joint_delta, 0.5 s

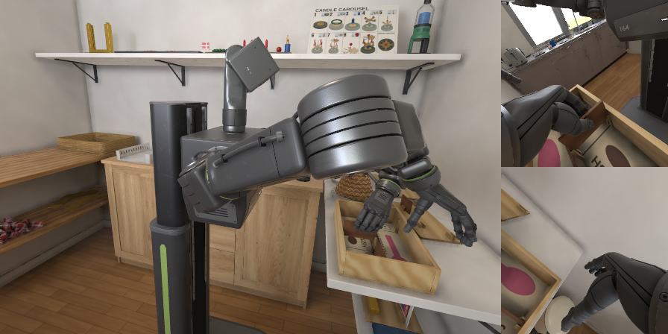R joints 124 35 -114 111 -102 67 -101, 531 -95 165, 0 0 -100, 100 0 0, 81, tips 13 -10 103, 18 89 104, 3 90 105, -11 90 102, -24 88 86. L joints 92 36 -94 95 134 -74 -51, 416 54 82, -33 4 -94, 30 95 -6, 1, tips 13 -34 104, 18 -49 105, 3 -45 105, -11 -41 102, -23 -43 91. Torso joints 611. Base. Camera 268 -648 422, -24 93 -27, 97 26 4

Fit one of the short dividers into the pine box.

L463495480486490525454499t499492497i500505498m500502499r500501499 B500500500
